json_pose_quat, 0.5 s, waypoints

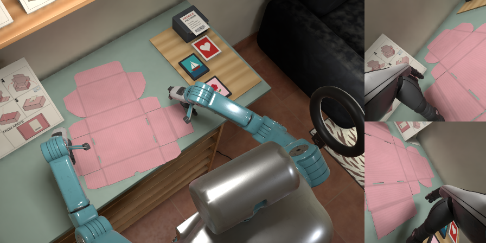R 523 -190 933, -5 -19 -98, 97 21 -9, 96, tips 15 -12 123, 21 106 124, 4 106 125. L 623 244 933, -9 2 -100, -97 21 9, 72, tips 15 12 123, 15 -105 124, 6 -43 75. Base. Camera 10 235 2191, 33 -27 -90, -60 -80 3
{"right": {"position": [0.523, -0.190, 0.933], "rotation": [0.039, 0.622, 0.777, -0.090], "gripper": 0.096, "thumb": [0.015, -0.012, 0.123], "index": [0.021, 0.106, 0.124], "middle": [0.004, 0.106, 0.125]}, "left": {"position": [0.623, 0.244, 0.933], "rotation": [0.027, 0.629, -0.776, -0.035], "gripper": 0.072, "thumb": [0.015, 0.012, 0.123], "index": [0.015, -0.105, 0.124], "middle": [0.006, -0.043, 0.075]}, "base": [0.000, 0.000, 0.000]}

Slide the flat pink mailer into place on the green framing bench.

{"right": {"position": [0.522, -0.189, 0.915]}, "left": {"position": [0.623, 0.244, 0.915], "index": [0.015, -0.106, 0.124], "middle": [0.006, -0.044, 0.075]}}
